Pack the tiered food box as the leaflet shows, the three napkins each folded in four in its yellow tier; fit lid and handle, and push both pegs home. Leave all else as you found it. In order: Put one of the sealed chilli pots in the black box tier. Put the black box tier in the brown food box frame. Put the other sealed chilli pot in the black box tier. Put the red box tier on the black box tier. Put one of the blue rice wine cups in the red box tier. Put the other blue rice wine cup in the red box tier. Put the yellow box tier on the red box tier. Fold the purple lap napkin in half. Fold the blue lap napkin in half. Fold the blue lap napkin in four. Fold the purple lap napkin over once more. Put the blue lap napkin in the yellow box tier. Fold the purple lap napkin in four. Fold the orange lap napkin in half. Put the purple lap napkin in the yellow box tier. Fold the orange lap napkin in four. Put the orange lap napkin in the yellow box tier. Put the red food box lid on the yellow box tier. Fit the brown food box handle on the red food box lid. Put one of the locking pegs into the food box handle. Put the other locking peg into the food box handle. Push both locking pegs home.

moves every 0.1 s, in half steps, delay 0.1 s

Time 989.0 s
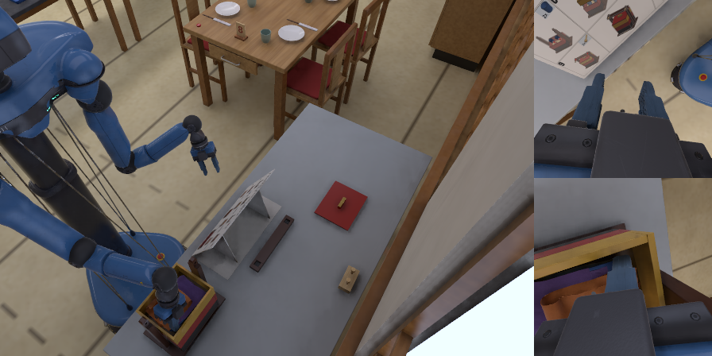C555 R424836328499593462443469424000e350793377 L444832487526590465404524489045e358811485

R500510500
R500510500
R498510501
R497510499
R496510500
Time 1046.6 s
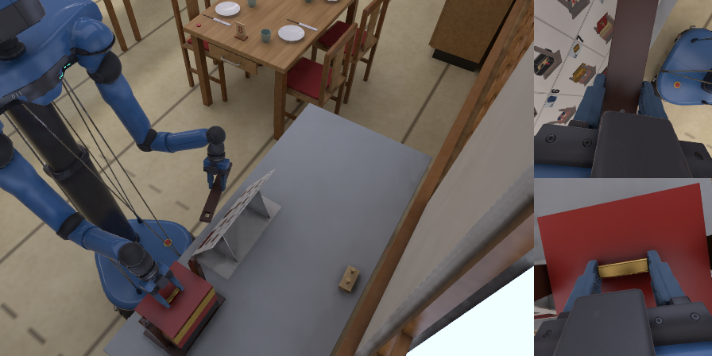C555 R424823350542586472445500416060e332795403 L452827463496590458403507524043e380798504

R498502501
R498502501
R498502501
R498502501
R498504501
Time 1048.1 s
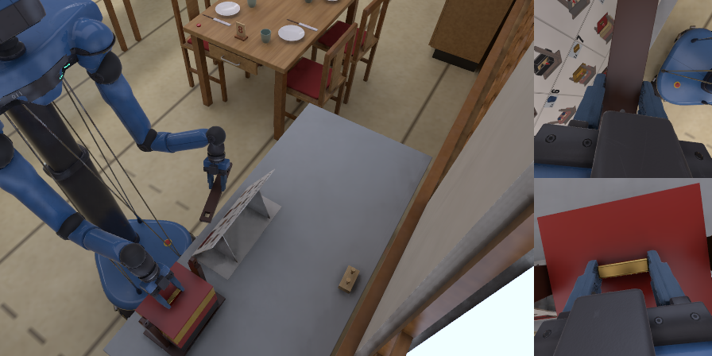C555 R424825350542587473445500416060e332795403 L452827463496590458403507524043e380798504

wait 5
R498498501
R498500501500500500516
hold
hold
hold
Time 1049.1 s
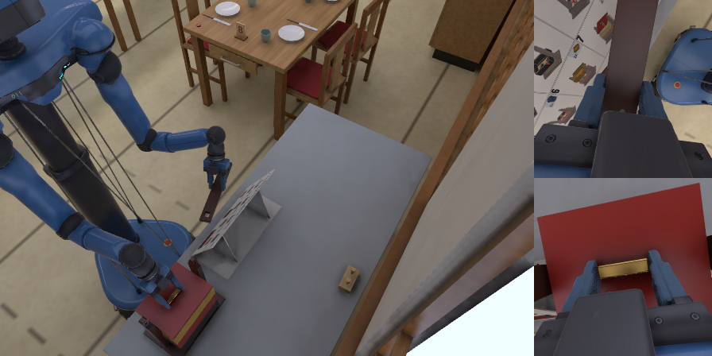C555 R424825350542587473445500416076e332795403 L452827463496590458403507524043e380798504

hold
R500498500
R498494501500500500503
R495488503
R490484506
R490480506
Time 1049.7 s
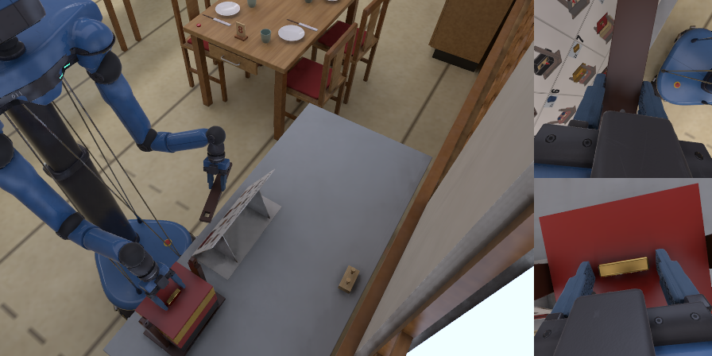C555 R423824350542587473445500416079e331795403 L452827463496590458403507524043e380798504

R488480507
R484480508500498500500
R470482509499496498500
R455486511498496497500
R443490514497496495496
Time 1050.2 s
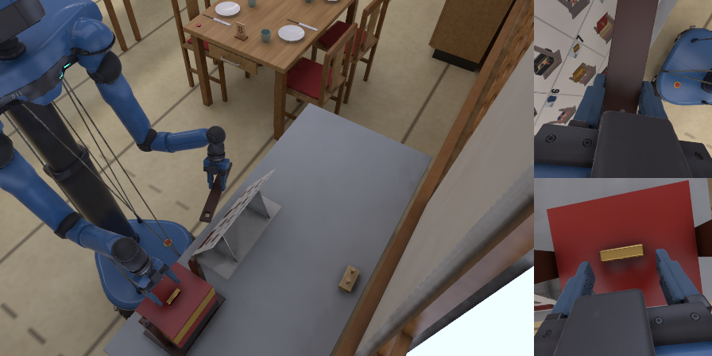C555 R419818353543586473446500416079e328796405 L452827463496590458403507524043e380798504

R437490513497494495500
R436490514497494495494
R437492513497494495500
R437492508497492495496
R439492505497490492500
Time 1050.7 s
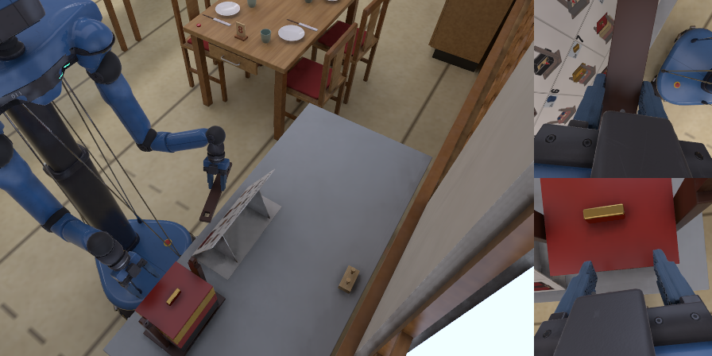C555 R402816357548583473451500413073e313799413 L451826463496590457403507524043e380798504

R441492492497490492495
R445492475497486495500
R450494465499484494495
R453496458497482492500
R454496456497482492494
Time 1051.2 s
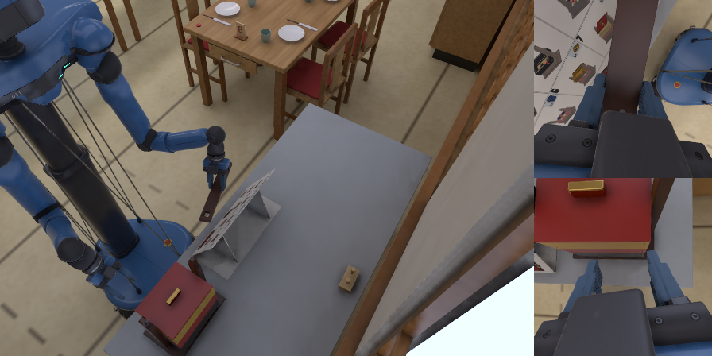C555 R385813352558578478464501407059e304799421 L451826463496590457403507524043e380798504

R455496457499482494500
R453494458499482494495
R453494458496482493500
R456496459496484493495
R460494461499486494500
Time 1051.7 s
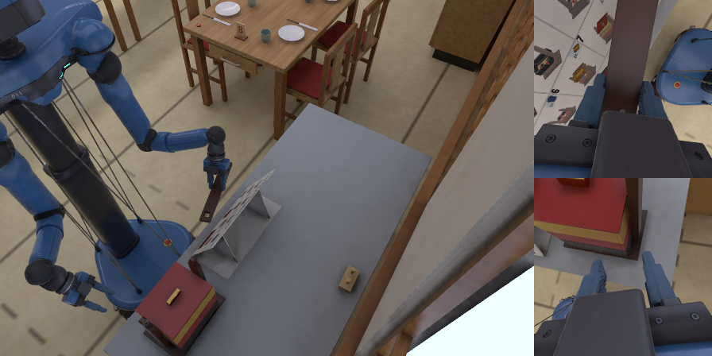C555 R373812341566574487480501402048e307800418 L452827463496590457403507524043e380798504

R467496469500488496500
R474498476499490498500
R482498485499492498500
hold
R500500500500500500497
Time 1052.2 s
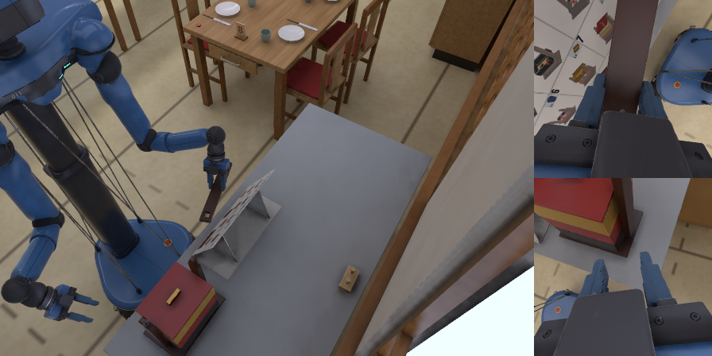C555 R364811333571571494491500400043e308799410 L451827463496590458403507524043e380798504

R500500500
hold
hold
hold
hold
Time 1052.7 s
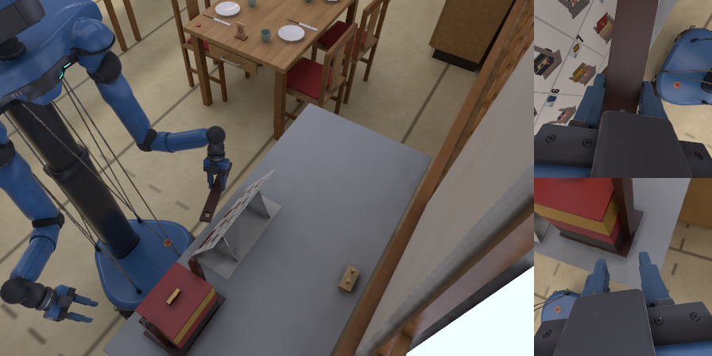C555 R364811333570571493491500400040e308799410 L451827463496590458403507524043e380798504

hold
L495494491
L487490480499502498500
L481488469499504498500
L479484462499506498500
L477482455499506498500
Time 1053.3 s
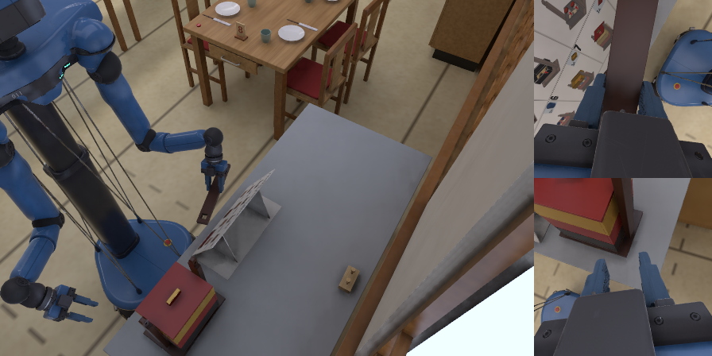C555 R364811333570571493491500400040e308799410 L449825459496590457404508525043e378799504

L474480450499506498500
L472478451499506498500
L472478451498506497500
L471480450496506498500
L471480450497506499500
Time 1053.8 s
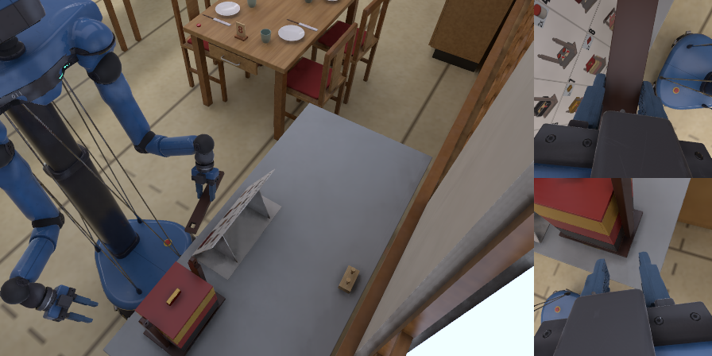C555 R364811333570571493491500400040e308799410 L441819444496590457406511531043e377799501

L472478451499506498500
L472478451499508498500
L473480449499508498500
L473480449499506498500
L476480449499506498500
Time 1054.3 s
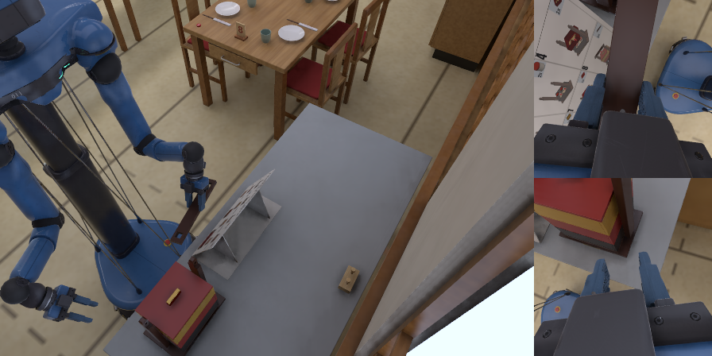C555 R364811333570571493491500400040e308799410 L433814430495590457408513537043e379798497

L476480449499506498500
L479480447
L482482445498504501500
L484484444499506503500
L486482443499506503500
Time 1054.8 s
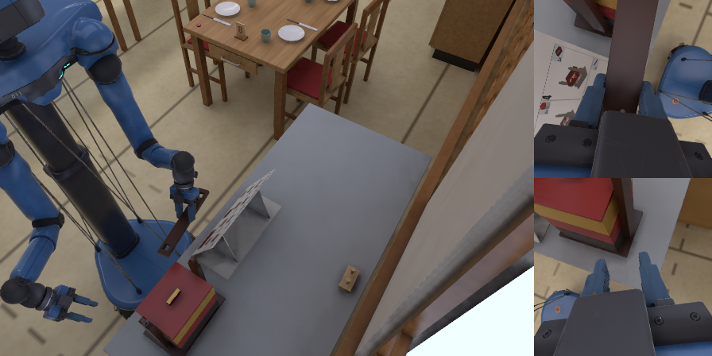C555 R364811333570571493491500400040e308799410 L427809415493590457410513542043e383796489

L487482445500504500500
L487482445500504500500
L484482444499504503500
L484482444499504503500
L487482445500504500500
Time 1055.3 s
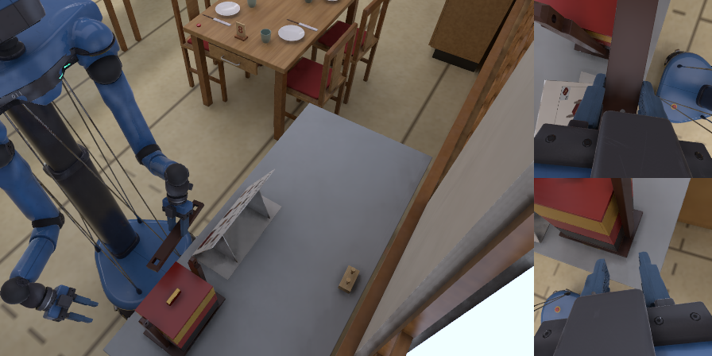C555 R364811333570571493491500400040e308799410 L423805401490590458412512545043e386793480

L487482445500506500500
L487482445501506502500
L486482443499504503500
L486482443499504503500
L487482445
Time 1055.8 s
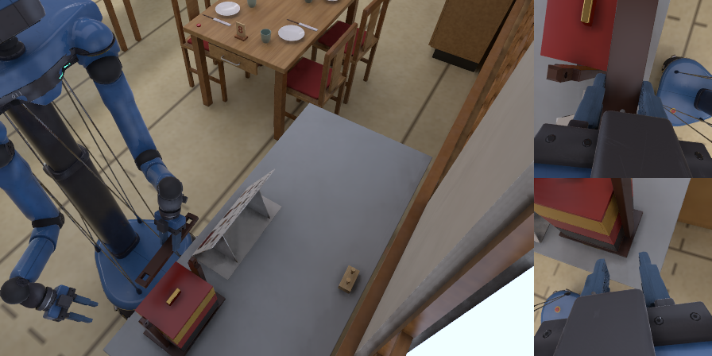C555 R364811333570571493491500400040e308799410 L419800383487590459414510550043e390785466

L491484444501504502500
L496486444501504502500
L505490443500504504500
L513494445501502506500
L520496445503502505500
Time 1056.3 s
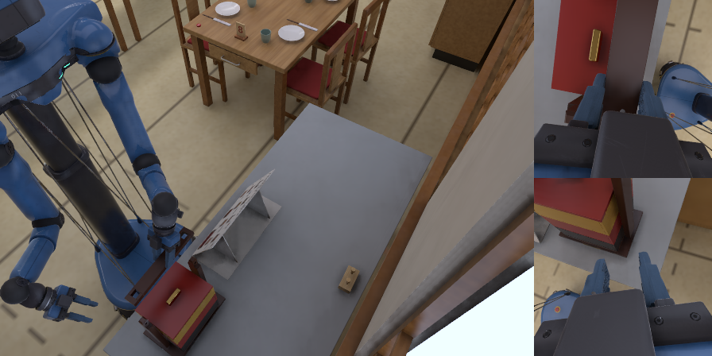C555 R364811333570571493491500400040e308799410 L417797369483590461415507553043e393778456

L523498446503502505500
L524498448503502505500
L523500453502502503500
L517502471
L512506488
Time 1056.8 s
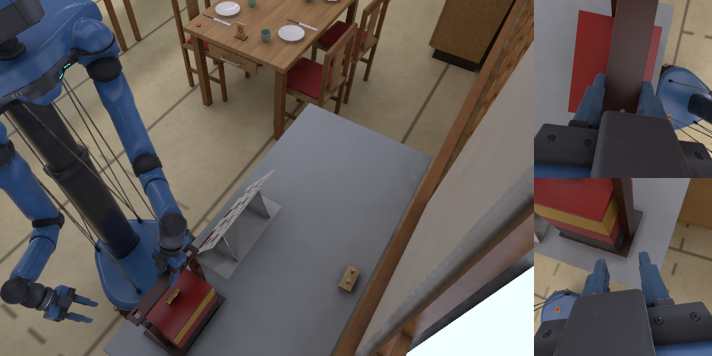C555 R364811333570571493491500400040e308799410 L423797354477591465416500555043e399763443

L508506497
L504504500498500501500
hold
hold
hold
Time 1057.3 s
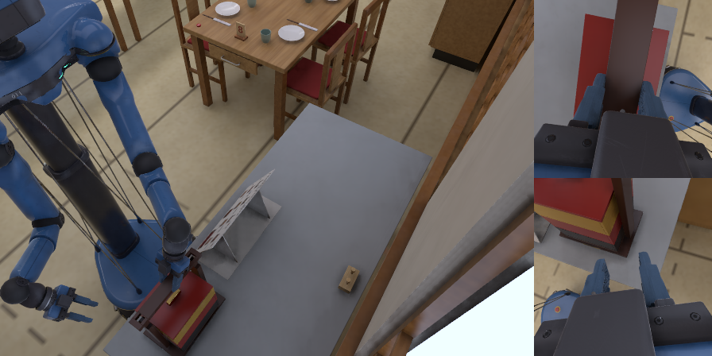C555 R364811333570571493491500400040e308799410 L424799352477590464416501555043e400761442

hold
L498500501
L499502503
L501504502502498499500
L501504502
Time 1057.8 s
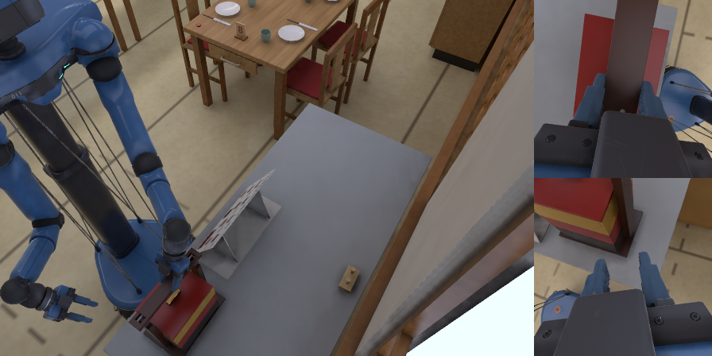C555 R364811333570571493491500400040e308799410 L425800352477591465416500554043e400761442

L500506500
L500506500
L500506500
L498508501
L499508503
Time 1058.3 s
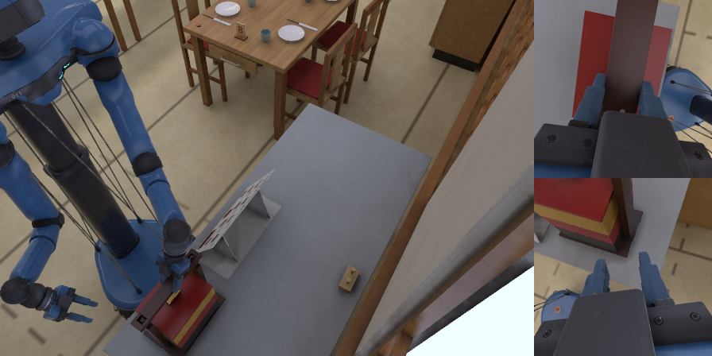C555 R364811333570571493491500400040e308799410 L424801352478591465416500554043e400761442

L501508502
L500506500
L500506500
L500506500
L500508500
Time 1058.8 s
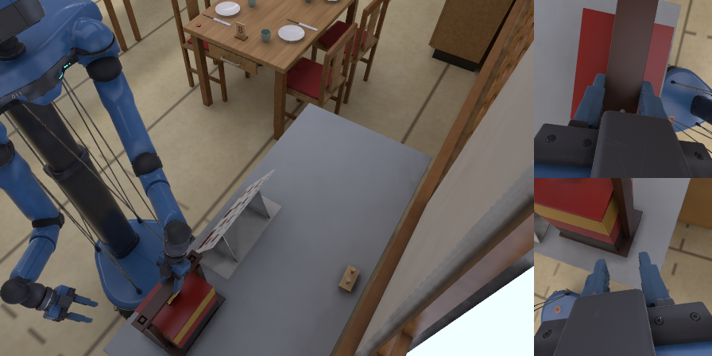C555 R364811333570571493491500400040e308799410 L425804352478591465416500554043e400762443

L500508500
L501506502
L501506502
L500508500
L500508500
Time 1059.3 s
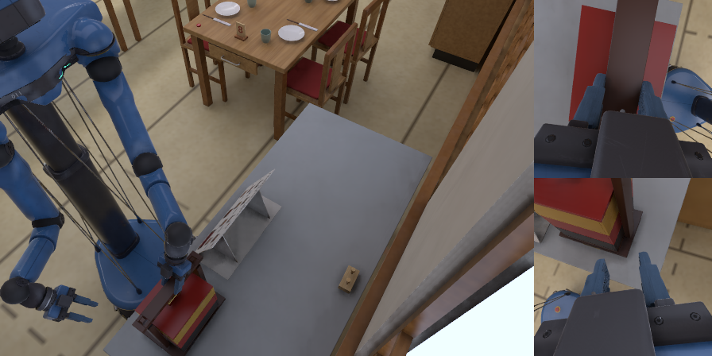C555 R364811333570571493491500400040e308799410 L425806352477591465416500554043e400762443

L500506500
L500506500
L500506500
L500506500
L500508500
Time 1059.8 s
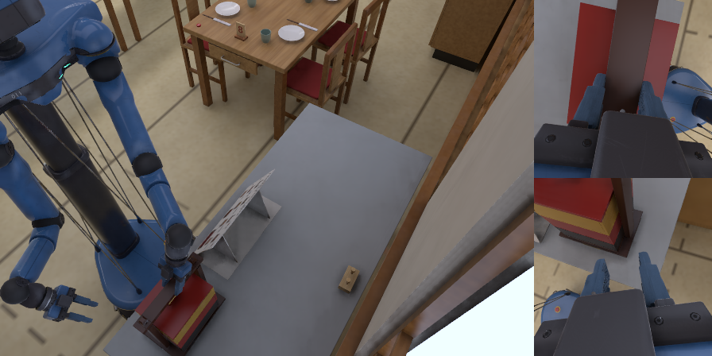C555 R364811333570571493491500400040e308799410 L425809352478591465416500554043e400762443

L500508500
L501506502
L501506502
L501508502
L501510502
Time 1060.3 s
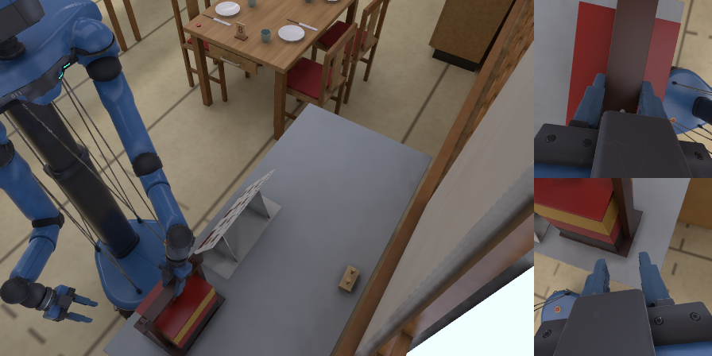C555 R364811333570571493491500400040e308799410 L424810352477591464416500554043e400762443

L500500500
hold
hold
hold
hold
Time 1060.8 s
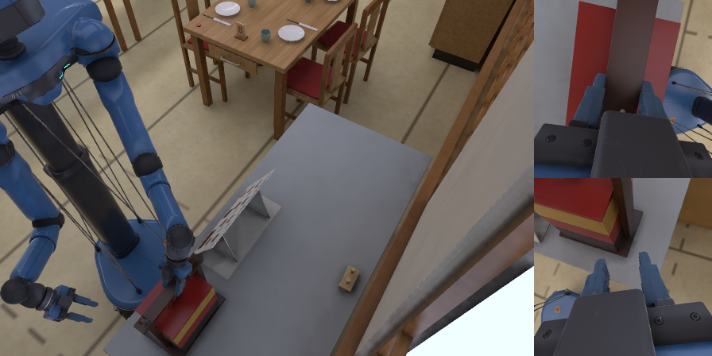C555 R364811333570571493491500400040e308799410 L425810352477591464416500554043e400763443

hold
R501500502500502500500
R501500506501504502500 L501500502
R502502511501506502500
R501502513501508502500 L500500500500500500510
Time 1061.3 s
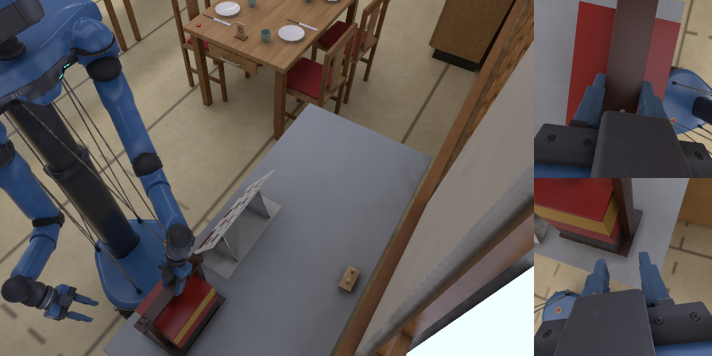C555 R364812335570571492488500401040e308799412 L424810352477591464416500554043e400763443

R502502515501510502500 L500500500500500500508
R503502517502512503500 L500498500502500499519
R503502517502512503500 L501494502
R504502514501512502500 L502488503
R502504515501512502500 L503484505
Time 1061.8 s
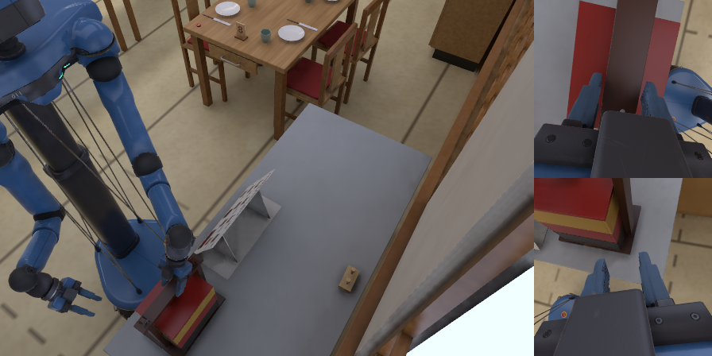C555 R365812338567573486478501402040e307800417 L425809352477591465416500554052e400762443

R503502517502510503500 L501480506
R503502517502510503500 L501478506
R502502515501512502497 L501478509500498500500
R503504517503512501500 L500478519499496498500
R503504517504512502500 L496480531500492496497
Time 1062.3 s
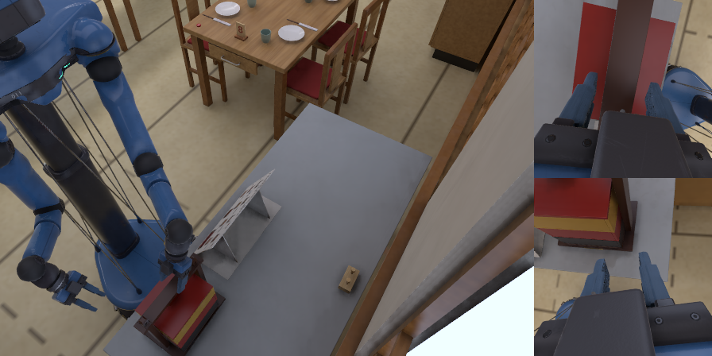C555 R366813343563575480467503406040e304799425 L425803355479591464415501553062e400765445

R502502518502512503500 L492484540500488493500
R502502518502510503500 L489488547500486493500
R501502516502510503500 L487488551500486493500
R502502515501512502500 L487488551500484493500
R502504515501512502500 L489490551500484493496
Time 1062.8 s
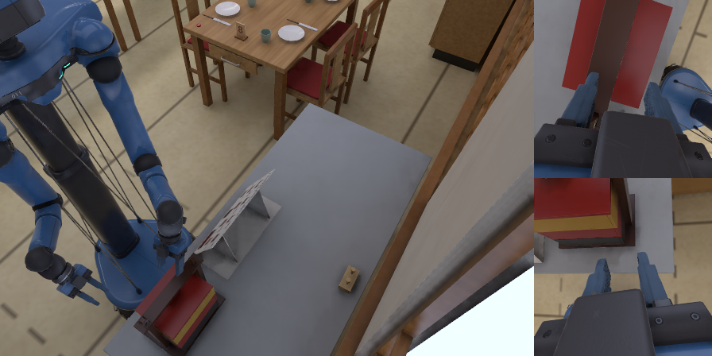C555 R367814347558577474456503410037e301799429 L423799368491592462409508541059e393777455

R503504517502510503500 L492492552500482496494
R503502517502510503500 L496496554498478497500
R503502517501512502500 L501502558499474498500
R502502518501512502500 L505508561498472501500
R501502516502510503500 L509510560497472502497
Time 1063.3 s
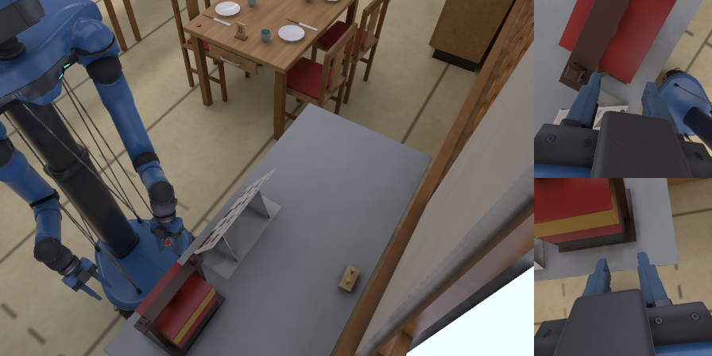C555 R368815352554579470447504415037e298798432 L422798382501591459403511522053e389785464

R502502515502510503500 L509512560495470503500
R503504517502512503500 L508512559497470502500
R503504517503512501500 L508512559497470502500
R502502515503512501497 L511512559495470503497
R501502516502510503500 L511512559497470502500
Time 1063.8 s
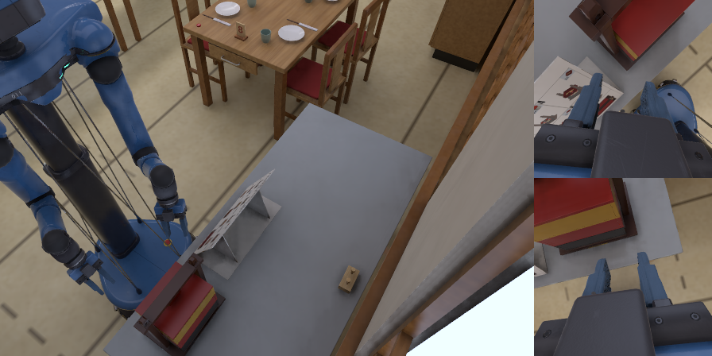C555 R369816356548581466437504422037e293797434 L425802400512589457401508490047e382794481

R502502518502510503500 L509512560497470502500
R503502517501512502500 L509512560495470503500
R503502517501512502500 L509512560497470502496
R502502518502510503500 L509512560497470502500
R501504516502510503500 L508512559497470502500
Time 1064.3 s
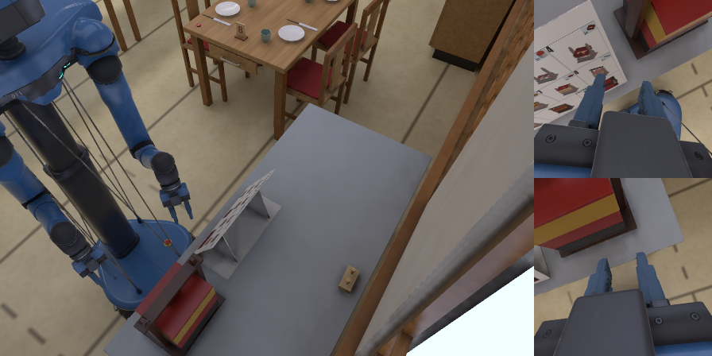C555 R369817361542583462429503429034e289796433 L428805417522588458408505462043e375798494

R502504515501512502500 L509512560497470502500
R503502517502512503500 L509512560495470503497
R502502518504510502500 L510512562497470502500
R502502518503510501500 L511512564496470500500
R503502517502512503500 L514512569496472500500
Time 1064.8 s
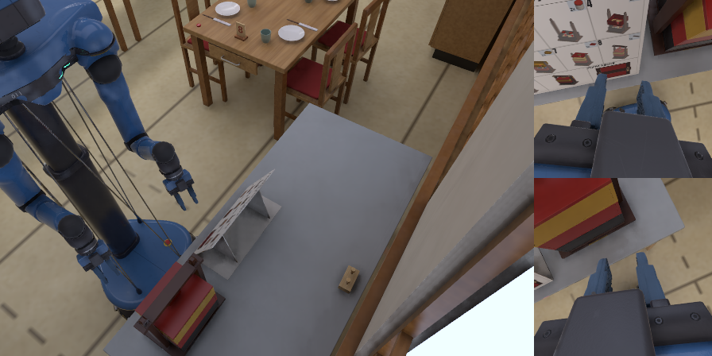C555 R370818365536584460423503437034e287796431 L431808433531587462421501439040e368799504

R503502517502512503500 L521514572498474501497
R502504515502512503500 L525516574500474500500
R501504516502510503497 L526516573501474497500
R503502517501510502497 L525514571501476497500
R502502518501512502497 L525514574499476498496
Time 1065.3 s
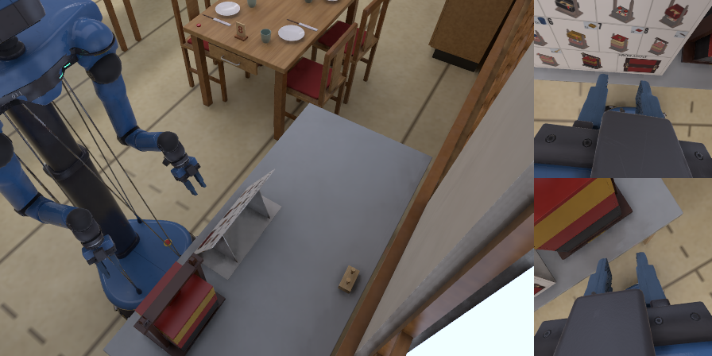C555 R371818370529586457415502447034e286797426 L438812455541586470440500420037e357799513

R502504518502512503500 L525514574499476498500
R502504518504512502500 L525514574501476497500
R503502517504510502500 L526514573502476499500
R502502515502510503500 L525514571502476499500
R502504515502510503500 L522514566501476497500
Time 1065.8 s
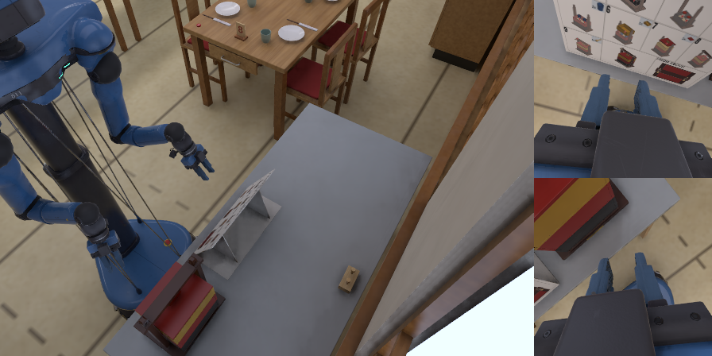C555 R371819375522587457411501455031e287797423 L445816473547586478458500409033e350798514

R501502513501510502500 L518512559499480498497
R500502512501508502500 L516508549500484500500
R501502509 L512506535502488499500
R500500504501502502500 L507504519502492499500
hold
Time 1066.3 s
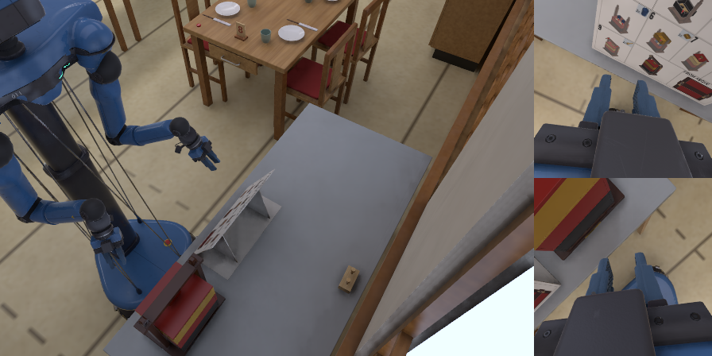C555 R372820378518588456408500462031e289798421 L449819486551585486473500404030e347798512

L500500500500500500500
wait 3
B500501500
B500506500
B500512500
L502500503 B501519500
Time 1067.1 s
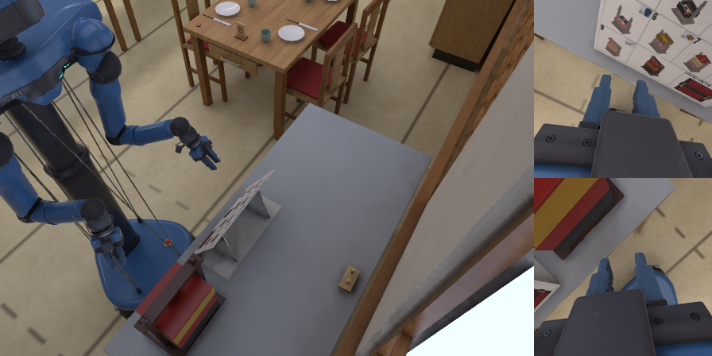C555 R372820378517588457407500462031e290798422 L450819487551585486473500404030e348798513

B501525499
B501530499
B501535500
R501500502 B501540500
B501545499
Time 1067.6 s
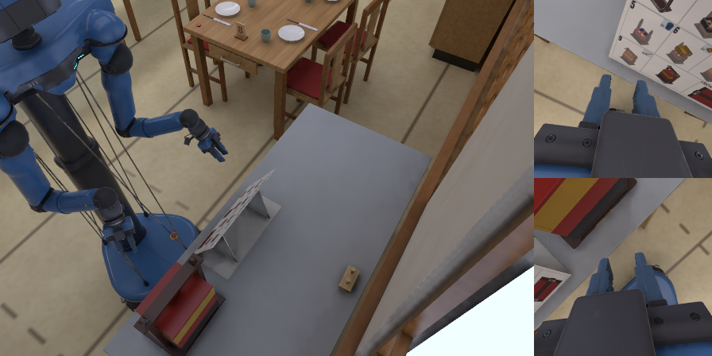C555 R380820390517588456407500462031e298798434 L458819499551585486473500404030e356798525

B502548499
B502551499
B502554499
B502557499
B502558499
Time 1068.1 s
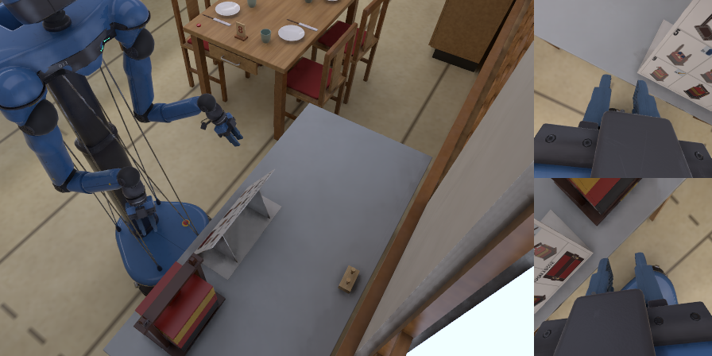C555 R397820415517588456407499463031e317798462 L476819524551585486473500404030e375798552

B502558499
B502557500
B502556500
B501555499
B501553499
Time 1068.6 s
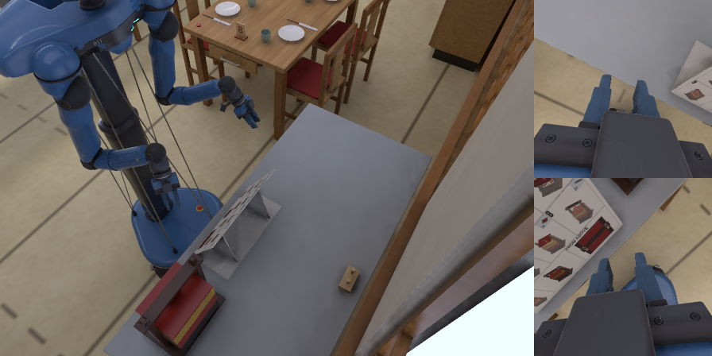C555 R414820439517588456407499463031e332798483 L492819547550585485473500404030e390798573

B502550499
B502546499
B501542499
B501538500
B501533500
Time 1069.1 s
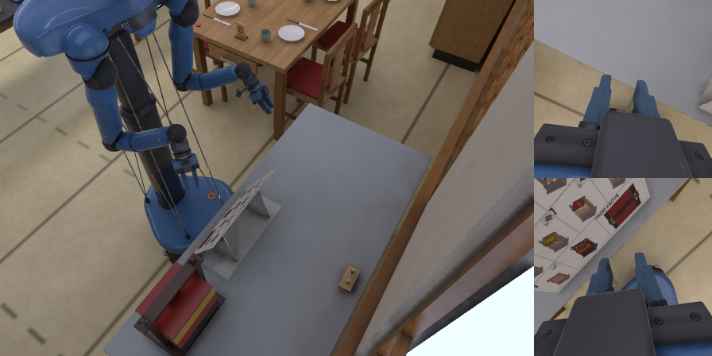C555 R430820463517588456407499463031e349798509 L509819571550585485472500404030e408798599

B501527500
B501521500
B501515499
B500508499
B500503499
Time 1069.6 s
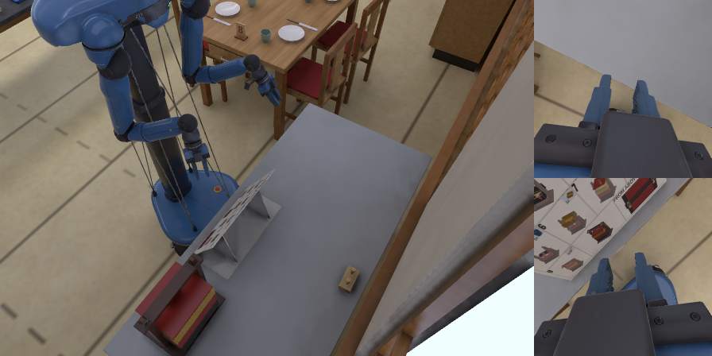C555 R437820473517588456407499463031e355798517 L516819581550585485472500404030e414798607

B503504493
B508508483
B513513472
B517518461
B522523452
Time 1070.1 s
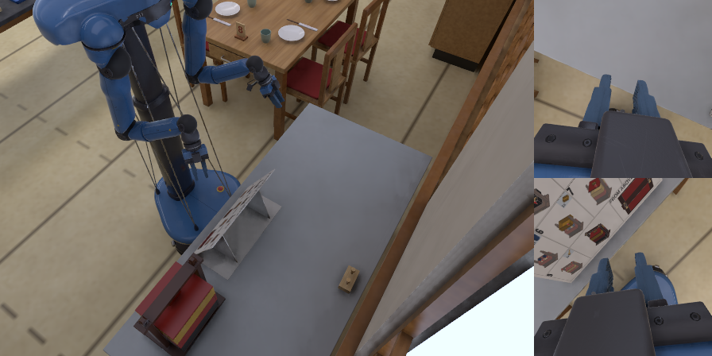C555 R435820471515588455405500468031e357798520 L520818575550585483467500406030e420798607

B526526444
B529529437
B531531431
B534532427
B535533424
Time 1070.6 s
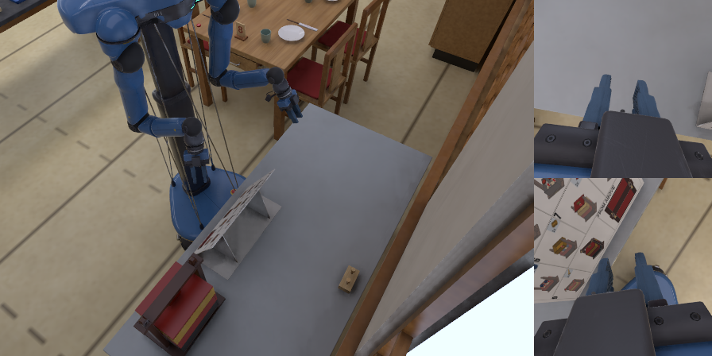C555 R434820466504588453401499490031e368798531 L540819548545585472447500415030e449798601

B535534423
B535534423
B535533425
B532531429
B529529435
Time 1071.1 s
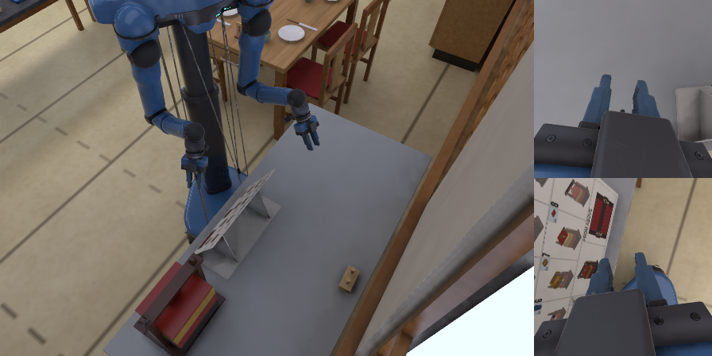C555 R429820459489588454402499522031e387798542 L555819503533585459423500436030e488798580

B526526442
B523523449
B519519459
B514515469
B509510479
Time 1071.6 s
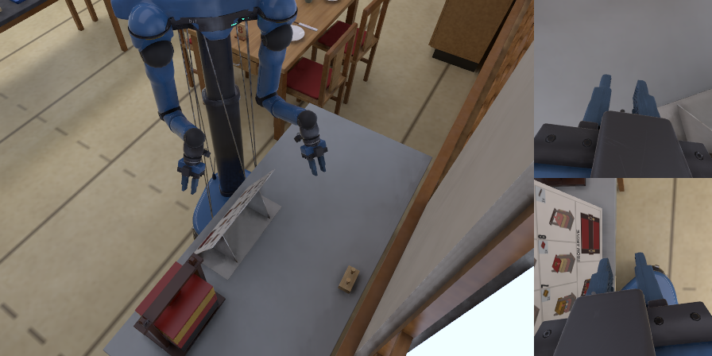C555 R424820455481588457408499540031e397798544 L556819475525585454412500452030e503798566

B504505489
hold
hold
hold
hold
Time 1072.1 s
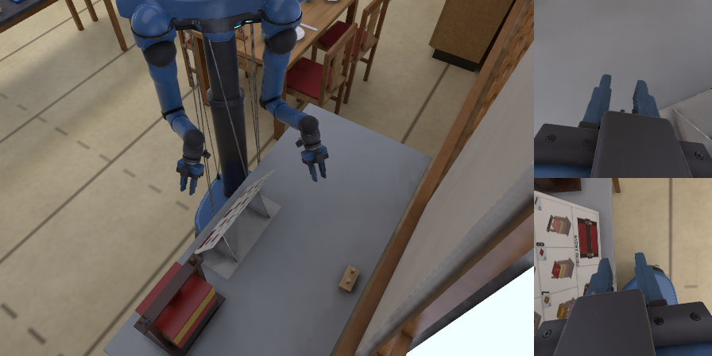C555 R423820455479588458410499543031e400798545 L556819470523585453411500455030e506798562

hold
hold
hold
hold
hold
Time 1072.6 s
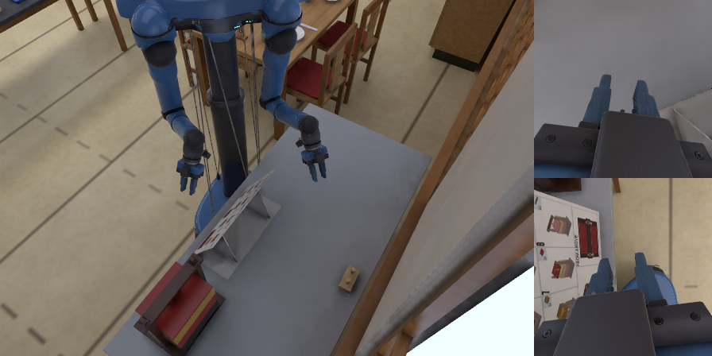C555 R423820454479588458410499543031e400798545 L556819470523585453411500455030e506798563

hold
R500508500e500510500 L500510500e500510500
R500522500e500524500 L500524500e500524500
R500536500e500536500 L500536500e500536500
R500546500e500540502 L500544500e500540502
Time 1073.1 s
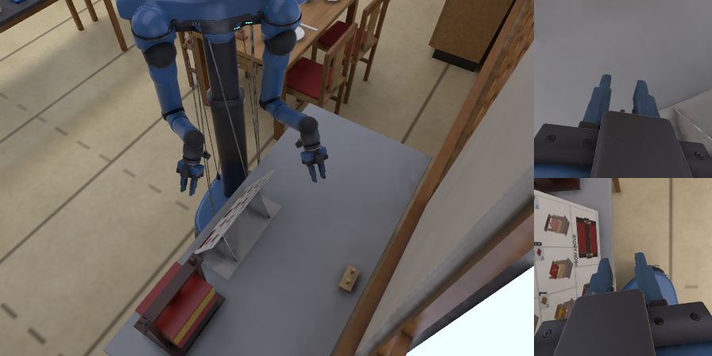C555 R423823455479588458410499543031e400800545 L556821470523585453411500455030e506800563

R500552500e497540504 L500550500e497540504
R500548500e498540502 L500548500e498540502
R500542500e500540500 L500542500e500540500
R500538500e500540500 L500538500e500540500
R500538500e500540500 L500538500e500540500
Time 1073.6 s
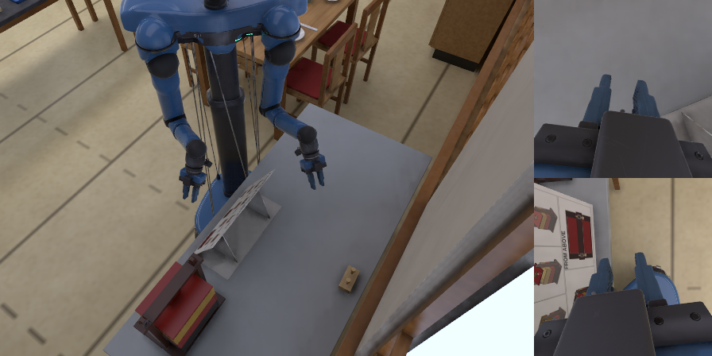C555 R423836455479588458410499543031e400811545 L556834470523585453411500455030e506811563

R500538500e500540500 L500538500e500540500
R500538500e500540500 L500538500e500540500
R500538500e500540500 L500538500e500540500
R500538500e500540500 L500538500e500540500
R500538500e500540500 L500538500e500540500
